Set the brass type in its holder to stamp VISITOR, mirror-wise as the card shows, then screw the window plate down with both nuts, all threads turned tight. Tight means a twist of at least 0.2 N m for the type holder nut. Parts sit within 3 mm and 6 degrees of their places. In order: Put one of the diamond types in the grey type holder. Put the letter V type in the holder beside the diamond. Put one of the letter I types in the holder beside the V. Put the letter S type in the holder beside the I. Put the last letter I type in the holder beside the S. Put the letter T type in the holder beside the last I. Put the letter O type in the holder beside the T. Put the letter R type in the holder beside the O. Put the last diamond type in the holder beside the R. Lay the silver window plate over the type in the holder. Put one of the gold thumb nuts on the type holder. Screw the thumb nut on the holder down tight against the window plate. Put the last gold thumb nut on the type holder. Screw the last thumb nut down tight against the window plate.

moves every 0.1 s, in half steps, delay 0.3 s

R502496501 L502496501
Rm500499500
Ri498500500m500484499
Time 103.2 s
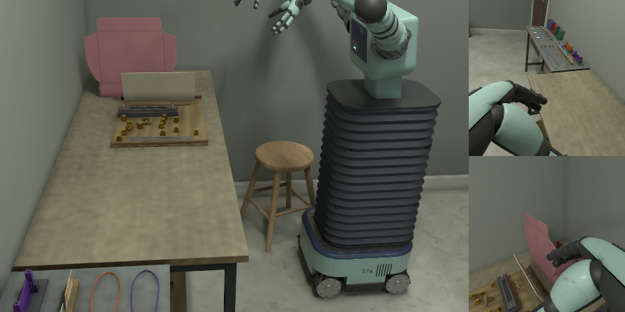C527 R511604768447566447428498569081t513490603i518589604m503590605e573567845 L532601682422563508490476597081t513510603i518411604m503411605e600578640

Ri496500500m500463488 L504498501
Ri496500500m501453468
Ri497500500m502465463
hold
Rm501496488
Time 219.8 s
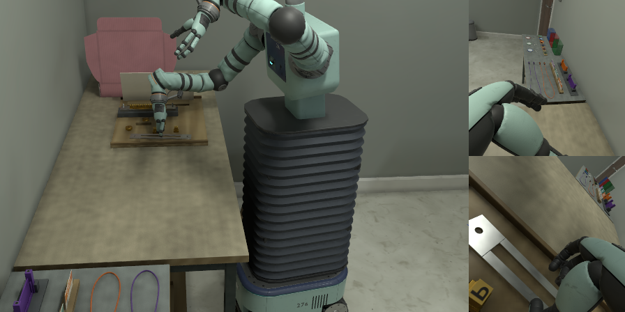C527 R436710696500600500503500400027t513512591i513567592m505537562e485680767 L461601609422563495475476594081t513510603i518411604m503411605e535578578

R501510502
hold
R503500501
Rt500502500i500497500
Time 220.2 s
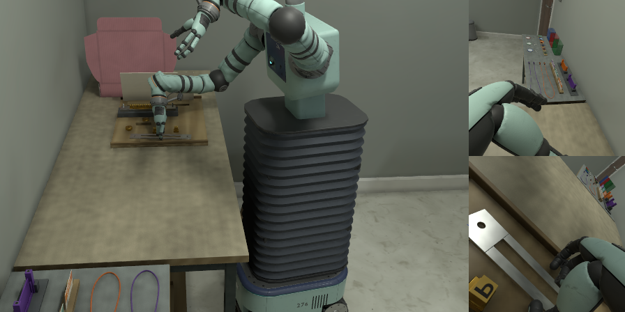C527 R436713696500600500503500400029t513511591i513568591m505537563e486681766 L461601609422563495475476594081t513510603i518411604m503411605e535578578

Rt501505500i501495500
hold
Rt501504500i501495500
Rt500498500i501495500
Ri500495500
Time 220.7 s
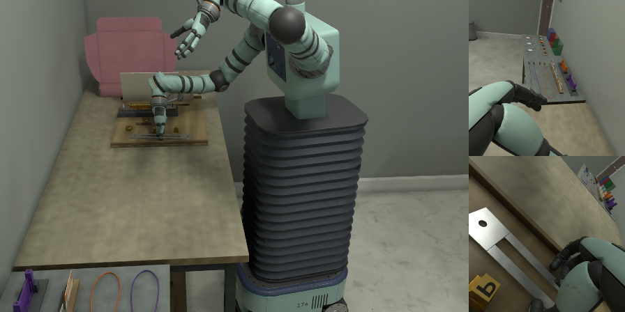C527 R436714696500600500503500400025t513513591i513566591m505537563e487681766 L461601609422563495475476594081t513510603i518411604m503411605e535578578

Ri500498500
Rt500502500i500498500m500500499
Rt500504499i500498499m500500497
Ri500497499
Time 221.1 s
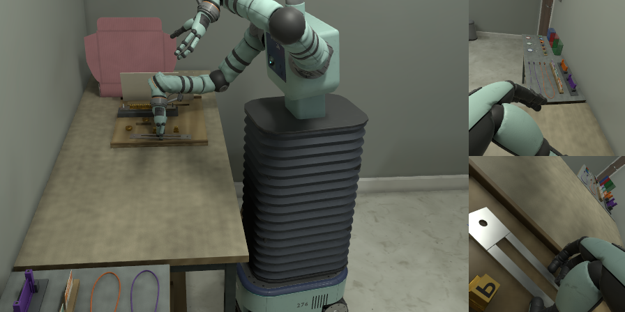C527 R436714696500600500503500400023t513513590i514561591m505537563e487681766 L461601609422563495475476594081t513510603i518411604m503411605e535578578

R501498502t500504499i500496499m500500497
Rt500503500m500500498
Rm500500498
Ri501495499
R502488499
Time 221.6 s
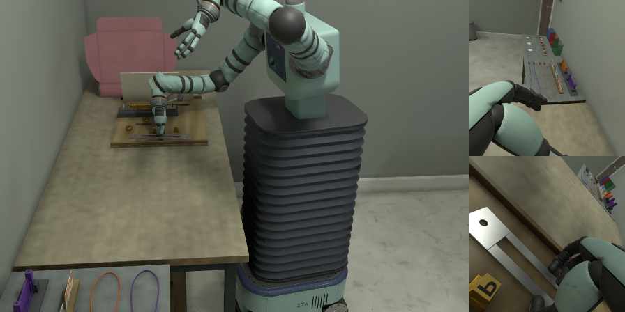C527 R436714696500600500503500400021t513515590i514561591m505537559e487681766 L461601610422563495475476594081t513510603i518411604m503411605e535578578

R501476502
R499460506500506500500t500505498i501494498m500500499
R497446511500516500500
R494448520498534501500t501507498i501492498m500500498e504498521
R488458531500550500500e516506523
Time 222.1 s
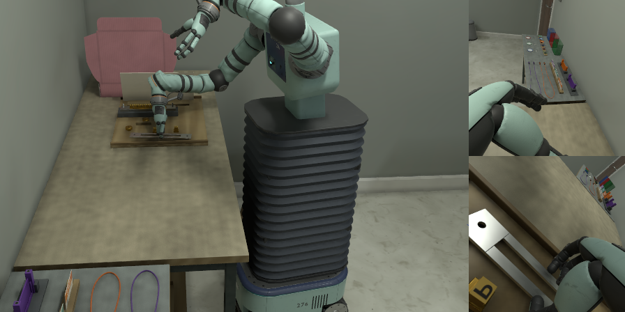C527 R436711696500600500503500400021t513515591i514561591m505537558e486680767 L461601609422563495475476594081t513510603i518411604m503411605e535578578

R489474535500556500500
R487486536500558500500t500509497i501490496m500500498
R487492536500558500500
R487494536500558500500e526516505
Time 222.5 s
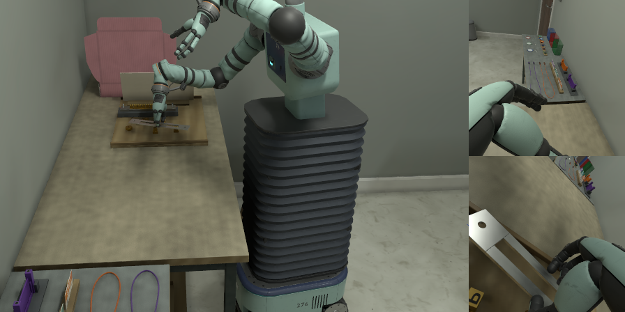C527 R434701700500600500478500402021t514515591i514561592m505537556e486679772 L461601609422563495475476594081t513510603i518411604m503411605e535578578

R486494534500558500500m500501498e526518496
R486494534500560500500e521516492
R489494535500558500500e519516486
R489492535501558502500
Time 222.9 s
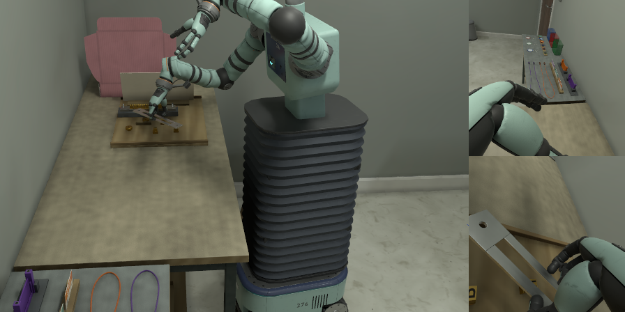C527 R431700708500600499438500422021t514515591i514561592m505537554e492682775 L461601610422563495475476594081t513510603i518411604m503411605e535578578

R489494535503558501500
R486494534502558499500
R486494534502560499500
R488496533502560499500
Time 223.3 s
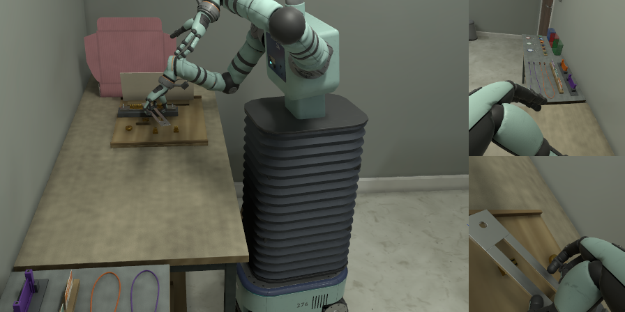C527 R428699716500600499410499457021t514515591i514561592m505538553e497686773 L461601610422563495475476594081t513510603i518411604m503411605e535578578

R488494533501558502500
R488494533503558501500
R489494535502558499500e494502452
R488496533502558499500e484494470
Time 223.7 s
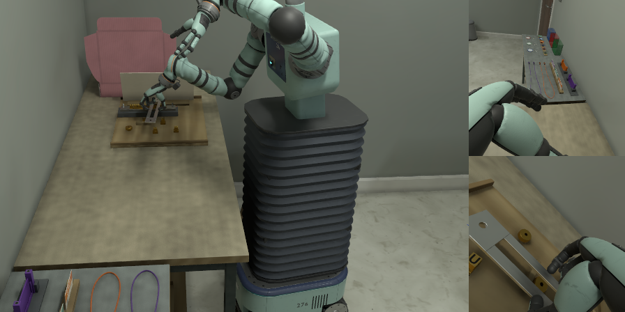C527 R424698724500600499400500502021t514515591i514561592m505538553e499689765 L461601610422563495475476594081t513510603i518411604m503411605e535578578

R486496534502558499500e476488480
R486494534500558500500e476488468
R486492534500558500500e479490452
R486492534502560499500e480486444
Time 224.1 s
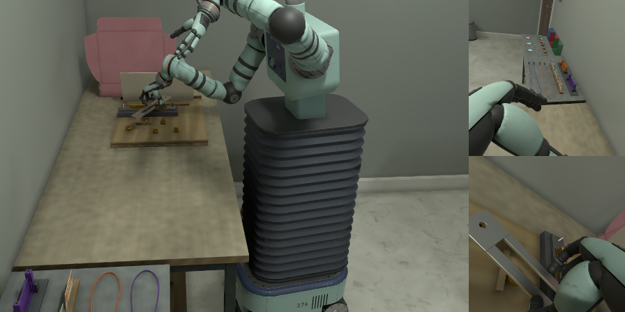C527 R421698732500600499411500545021t514515591i514561592m505538553e498689756 L461601609422563495475476594081t513510603i518411604m503411605e535578578

R488494533502558499500
R488494533503558501500
R488494533503558501500
R488496531500554500500
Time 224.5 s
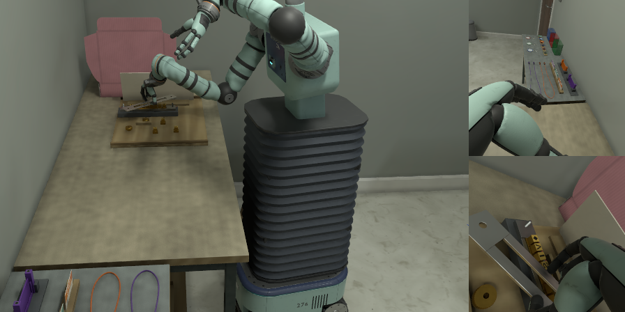C527 R418697740500600499440501580021t514515591i514561592m505538553e494687747 L461601610422563495475476594081t513510603i518411604m503411605e535578578

R492504521500538500500
R497508511500518500500
R500506504500506500500
hold
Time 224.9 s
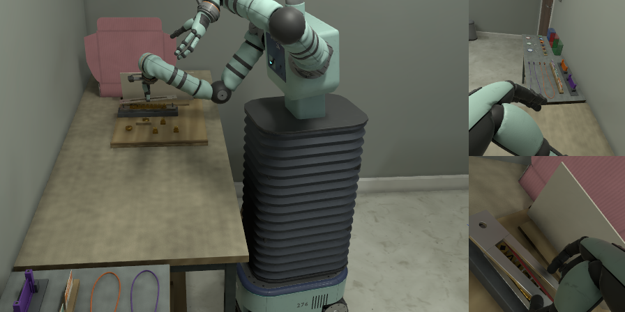C527 R415696747500600500480500598021t514515591i514561592m505538553e488681736 L461601609422563495475476594081t513510603i518411604m503411605e535578578

hold
hold
R502500499t499509497
R500504500502498499500
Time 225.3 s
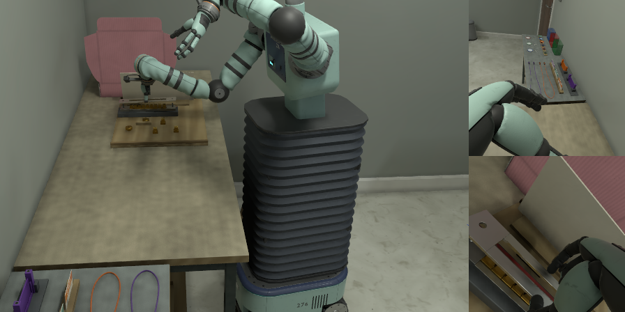C527 R414698749500600500489500599021t514515591i514561592m505538553e487680735 L461601609422563495475476594081t513510603i518411604m503411605e535578578

R501504502502496499500
R503504501500496500500
hold
hold
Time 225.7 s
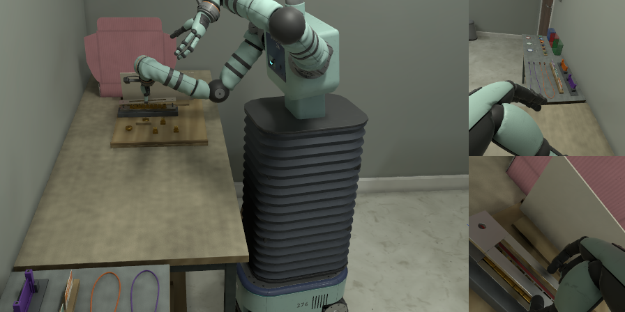C527 R414699749500600501487499599021t513516591i514561592m505538553e487680735 L461601609422563495475476594081t513510603i518411604m503411605e535578578

hold
R502494503
R502494503501502502500
hold
R503496501
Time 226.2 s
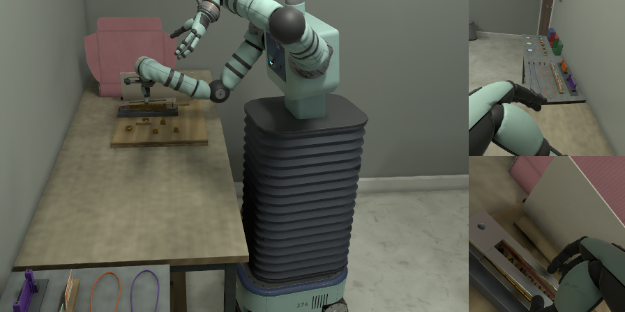C527 R414700749500600501486500599021t513516591i514561592m505538553e487681736 L461601609422563495475476594081t513510603i518411604m503411605e535578578

hold
hold
R501498502
R501498502499502498500
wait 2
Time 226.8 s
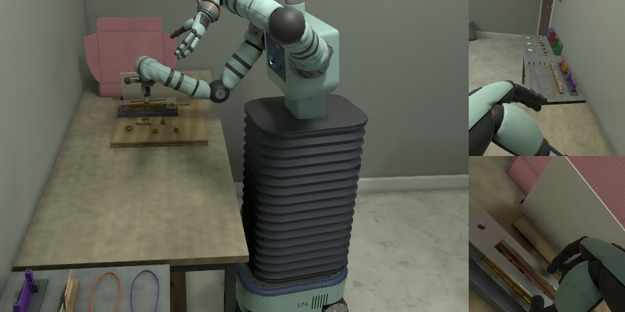C527 R414699749500600501487499599021t513516591i514561592m505538553e487681736 L461601609422563495475476594081t513510603i518411604m503411605e535578578

R502498499
hold
R502496499498500501500
R501496502
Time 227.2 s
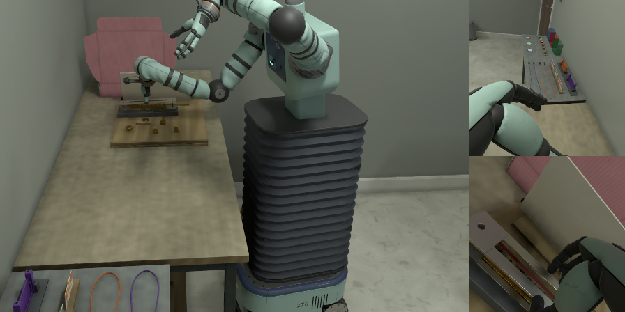C527 R414699749500600501488499599021t513516591i514561592m505538553e487680736 L461601609422563495475476594081t513510603i518411604m503411605e535578578

hold
hold
hold
hold
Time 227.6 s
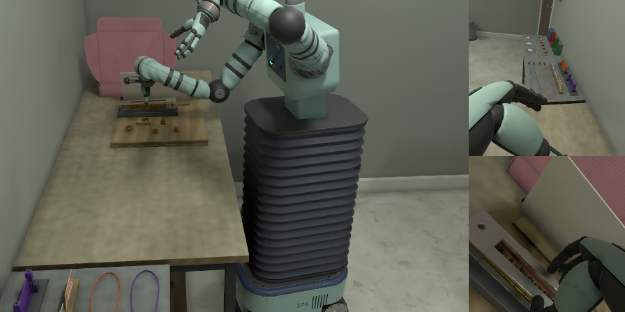C527 R414699749500600500488500599021t513516591i514561592m505538553e487680736 L461601609422563495475476594081t513510603i518411604m503411605e535578578

R503498501503502501500
R503502501
R501506502
R501506502
R503506501
R503506501
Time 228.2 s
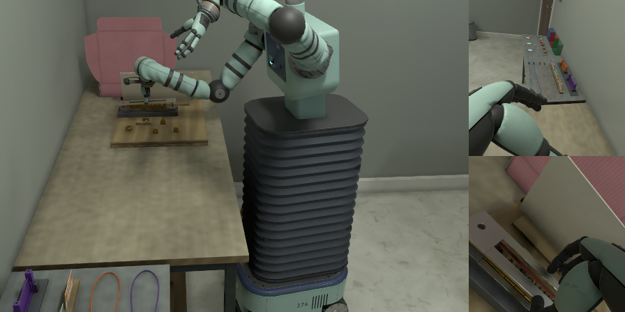C527 R414700749500600501489499599021t513516591i514561592m505538553e487681736 L461601609422563495475476594081t513510603i518411604m503411605e535578578

R501506502
R501508502
R501496502
hold
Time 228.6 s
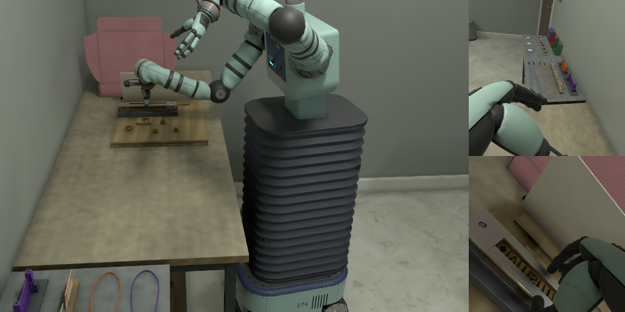C527 R414702749500600501489499599021t513516591i514561592m505538553e488681736 L461601609422563495475476594081t513510603i518411604m503411605e535578578

hold
hold
hold
hold
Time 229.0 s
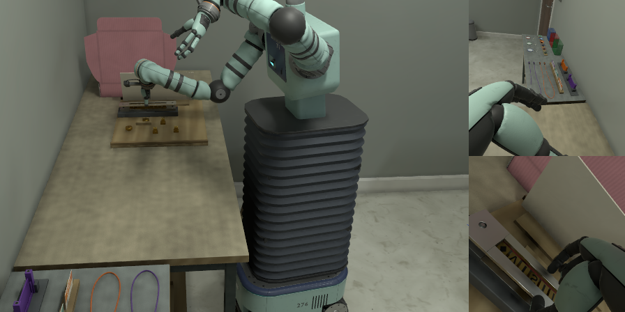C527 R414702749500600501489499599021t513516591i514561592m505538553e487681736 L461601609422563496475476594081t513510603i518411604m503411605e535578578

hold
R503496501
R502498499
R502502499
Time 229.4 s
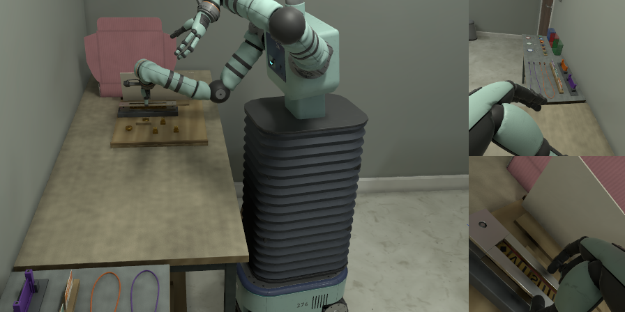C527 R414702749500600501489499599021t513516591i514561592m505538553e488681736 L461601609422563495475476594081t513510603i518411604m503411605e535578578

R503504501
R503506501
R503506501
R501506502
R501506502
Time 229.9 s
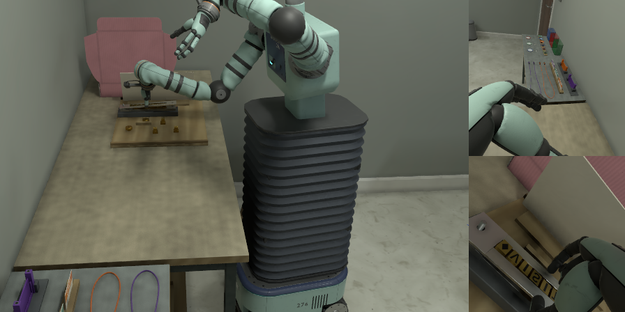C527 R414703749500600501489499599021t513516591i514561592m505538553e488681736 L461601609422563495475476594081t513510603i518411604m503411605e535578578

hold
hold
Rt500507498i502491497
Rt500503499i501496499
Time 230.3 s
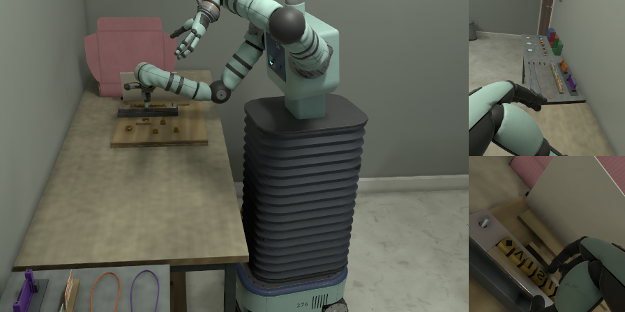C527 R414705749500600501489499599021t513516591i514561592m505538553e488682737 L461601609422563495475476594081t513510603i518411604m503411605e535578578

Rt500499500i500501500
hold
Rt499497500i499502500
Ri499503500
Rt498496500i499506500
Rt499497500m500499504
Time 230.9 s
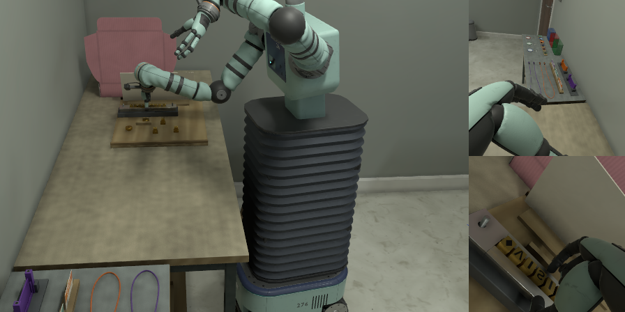C527 R414705749500600501489499599022t513515591i514562592m505538553e488682737 L461601609422563495475476594081t513510603i518411604m503411605e535578578

Rt501498500m500500505
Rm500500505
Rm500500505
Rm500499504
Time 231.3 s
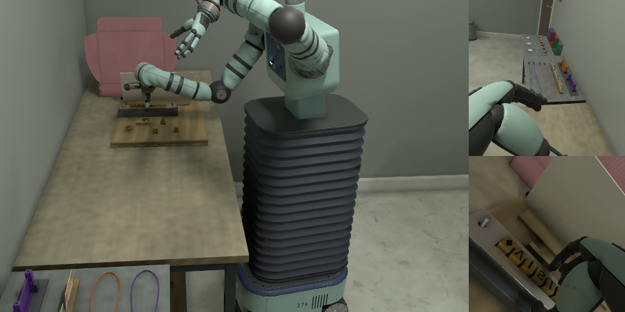C527 R414705749500600501489499599029t511511591i513567592m505537555e488682737 L461601609422563495475476594081t513510603i518411604m503411605e535578578

Rm500499504
hold
hold
R502484499503498501500
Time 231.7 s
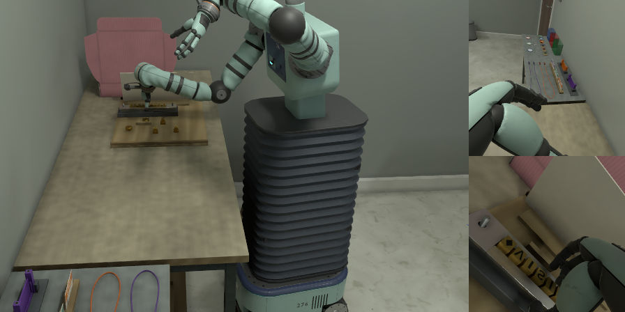C527 R414705749500600501489499599029t513511591i513568592m505537561e488682737 L461601609422563495475476594081t513510603i518411604m503411605e535578578

R499470491501492502500
R491460463500468500500
R484456437499442498500
R481464424499428498500e491500527
R479476421497424499500e486498539
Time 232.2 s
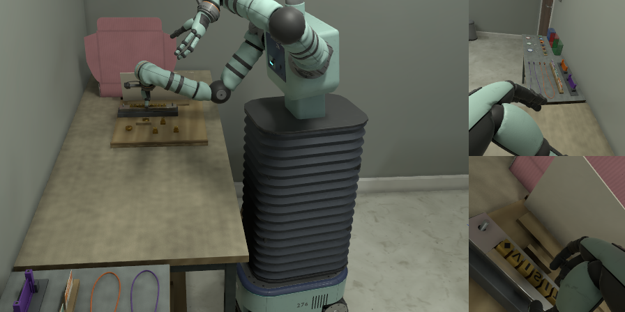C527 R414702748499600502486498599029t513511591i513568592m505536562e488681736 L461601609422563495475476594081t513510603i518411604m503411605e535578578

R478488419497424499500e482496539
R478496419497424499500e475488546
R479506421497426499500e471482551
R480512426497430499500
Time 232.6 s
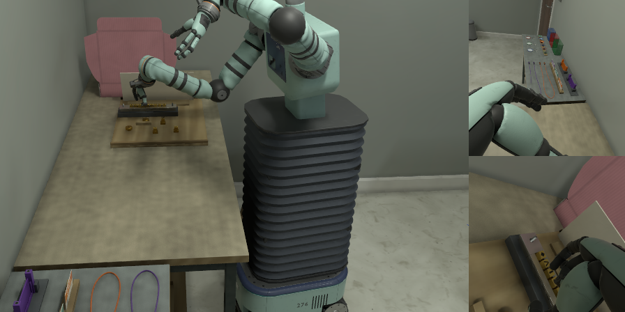C527 R409695732500600502440498580029t513511591i513568592m505536562e487681740 L461601609422563496475476594081t513510603i518411604m503411605e535578578

R484512444497444499500
R491508463497462499500
R496504482497482499500
hold
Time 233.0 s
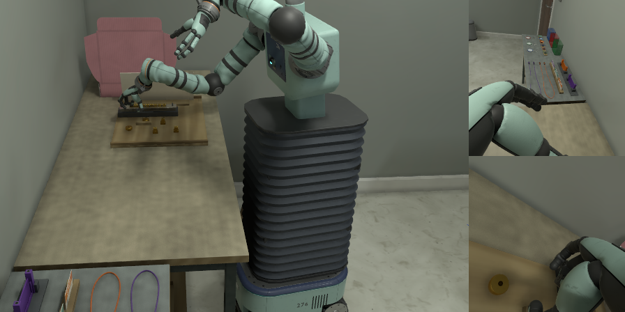C527 R405696716500600501409499542029t513511591i513568592m505536562e481678750 L461601609422563495475476594081t513510603i518411604m503411605e535578578

hold
R503496501498500501500
hold
Re493494507
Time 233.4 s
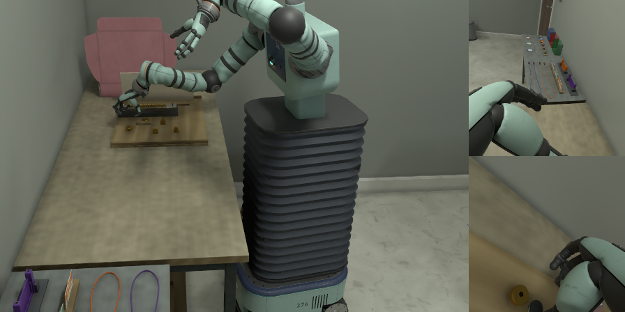C527 R403698709500600501402500519029t513511591i513568592m505536562e479676752 L461601609422563495475476594081t513510603i518411604m503411605e535578578

Re478480530
Re464462548
R501496502e457448552
R501496502e457440548
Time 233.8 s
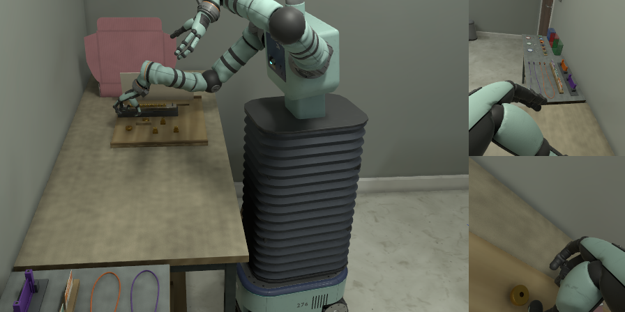C527 R403698709500600500402500520029t513511591i513568592m505536562e479676753 L461601609422563495475476594081t513510603i518411604m503411605e535578578

Re458434542
Re461428536
Re463424528
R502496503e474442516
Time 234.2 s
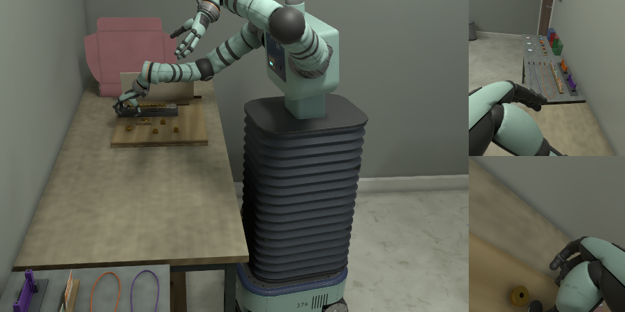C527 R403698708499600500402499519029t513511591i513568592m505536562e471666763 L461601610422563495475476594081t513510603i518411604m503411605e535578578

Re489474505
hold
hold
hold
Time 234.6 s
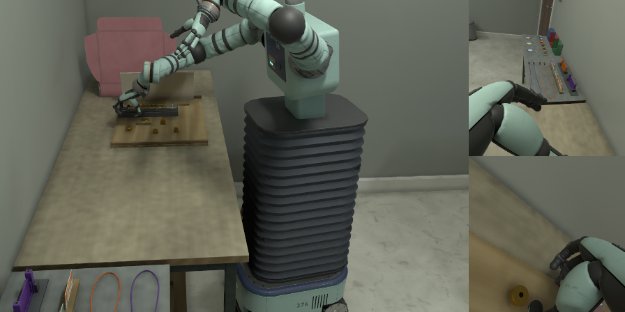C527 R403698709499600500402499520029t513511591i513568592m505536562e463652770 L461601609422563495475476594081t513510603i518411604m503411605e535578578

Ri500501501
Rt501497506i500505507m500501509
Rt502490512i502513512m499509527
Rt499483512i504516511m498533540
Rt500483506i504512505m499550531
Rt500490501i503505501m500538515
